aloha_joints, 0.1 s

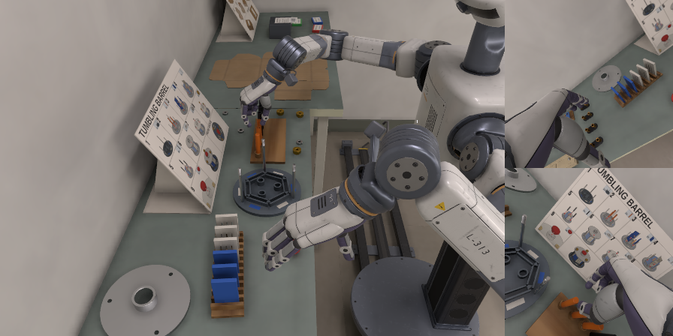R joints 82 41 -70 109 -120 83 -129, 571 -117 141, 0 0 -100, 97 25 0, 13, tips 15 27 124, 15 67 126, 6 43 74, -10 40 66, -22 39 60. L joints 14 88 26 109 89 -94 18, 428 469 284, 0 0 -100, -100 0 0, 96, tips 15 12 123, 21 -106 124, 4 -106 125, -13 -107 122, -28 -104 102. Torso joints 626. Base. Camera 455 856 771, 11 -77 -63, -99 -10 -5
[0.242, 1.537, 0.458, 1.904, 1.559, -1.632, 0.319, 1.00, 0.015, 0.012, 0.123, 0.021, -0.106, 0.124, 0.004, -0.106, 0.125, -0.013, -0.107, 0.122, -0.028, -0.104, 0.102, 1.437, 0.712, -1.216, 1.910, -2.087, 1.452, -2.257, 0.14, 0.015, 0.027, 0.124, 0.015, 0.067, 0.126, 0.006, 0.043, 0.074, -0.010, 0.040, 0.066, -0.022, 0.039, 0.060, 0.626, 0.000, 0.000, 0.000]

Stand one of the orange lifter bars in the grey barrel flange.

[0.242, 1.537, 0.457, 1.905, 1.560, -1.632, 0.319, 1.00, 0.015, 0.012, 0.123, 0.021, -0.106, 0.124, 0.004, -0.106, 0.125, -0.013, -0.107, 0.122, -0.028, -0.104, 0.102, 1.421, 0.723, -1.222, 1.920, -2.097, 1.435, -2.262, 0.15, 0.015, 0.026, 0.125, 0.015, 0.068, 0.126, 0.006, 0.043, 0.074, -0.010, 0.041, 0.067, -0.021, 0.039, 0.060, 0.626, 0.000, 0.000, 0.000]
